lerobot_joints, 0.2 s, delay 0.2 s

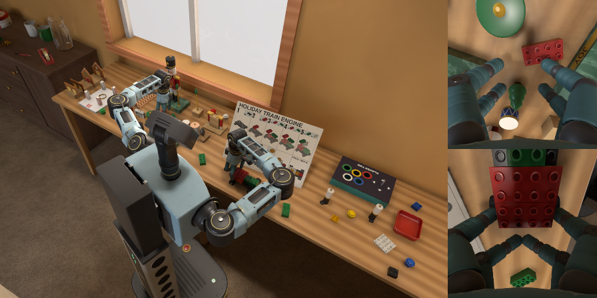R joints 93 8 -97 91 -86 83 67, 409 53 47, -2 1 -100, -96 -27 2, 61, tips 19 -35 129, 19 42 130, -19 7 125, -19 -8 125. L joints 124 86 -127 74 -91 90 24, 395 617 67, -5 6 -100, 80 60 -1, 44, tips 19 30 131, 19 -30 131, -19 -30 131, -19 30 131. Torso joints 562. Base. Camera -254 -585 1163, 47 50 -73, 75 -66 3
{"right_j1.pos": 92.8, "right_j2.pos": 8.4, "right_j3.pos": -96.6, "right_j4.pos": 91.4, "right_j5.pos": -86.2, "right_j6.pos": 83.1, "right_j7.pos": 67.1, "right_grip.pos": 55, "right_thumb_x.pos": 19.2, "right_thumb_y.pos": -35.0, "right_thumb_z.pos": 129.4, "right_index_x.pos": 18.6, "right_index_y.pos": 42.4, "right_index_z.pos": 130.2, "right_middle_x.pos": -18.6, "right_middle_y.pos": 6.8, "right_middle_z.pos": 124.8, "right_ring_x.pos": -18.6, "right_ring_y.pos": -7.6, "right_ring_z.pos": 124.8, "left_j1.pos": 124.3, "left_j2.pos": 86.0, "left_j3.pos": -127.3, "left_j4.pos": 74.0, "left_j5.pos": -90.9, "left_j6.pos": 89.6, "left_j7.pos": 24.3, "left_grip.pos": 40, "left_thumb_x.pos": 18.6, "left_thumb_y.pos": 30.1, "left_thumb_z.pos": 131.0, "left_index_x.pos": 18.6, "left_index_y.pos": -30.2, "left_index_z.pos": 131.2, "left_middle_x.pos": -18.6, "left_middle_y.pos": -30.0, "left_middle_z.pos": 131.0, "left_ring_x.pos": -18.6, "left_ring_y.pos": 30.0, "left_ring_z.pos": 131.1, "t1.pos": 561.9, "forward.pos": 0.0, "left.pos": 0.0, "turn_left.pos": 0.0}

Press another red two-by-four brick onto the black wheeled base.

{"right_j1.pos": 96.4, "right_j2.pos": 12.9, "right_j3.pos": -93.7, "right_j4.pos": 95.4, "right_j5.pos": -83.3, "right_j6.pos": 86.2, "right_j7.pos": 72.2, "right_grip.pos": 81, "right_thumb_x.pos": 18.7, "right_thumb_y.pos": -48.9, "right_thumb_z.pos": 131.2, "right_index_x.pos": 18.6, "right_index_y.pos": 54.3, "right_index_z.pos": 131.3, "right_middle_x.pos": -18.6, "right_middle_y.pos": 44.1, "right_middle_z.pos": 131.3, "right_ring_x.pos": -18.6, "right_ring_y.pos": -44.3, "right_ring_z.pos": 131.3, "left_j1.pos": 119.9, "left_j2.pos": 84.9, "left_j3.pos": -129.0, "left_j4.pos": 72.7, "left_j5.pos": -88.8, "left_j6.pos": 83.9, "left_j7.pos": 23.6, "left_grip.pos": 39, "left_thumb_x.pos": 18.6, "left_thumb_y.pos": 30.0, "left_thumb_z.pos": 130.9, "left_index_x.pos": 18.6, "left_index_y.pos": -30.1, "left_index_z.pos": 131.3, "left_middle_x.pos": -18.6, "left_middle_y.pos": -30.2, "left_middle_z.pos": 131.0, "left_ring_x.pos": -18.6, "left_ring_y.pos": 30.0, "left_ring_z.pos": 131.0, "t1.pos": 562.3, "forward.pos": 0.1, "left.pos": 0.1, "turn_left.pos": 0.0}
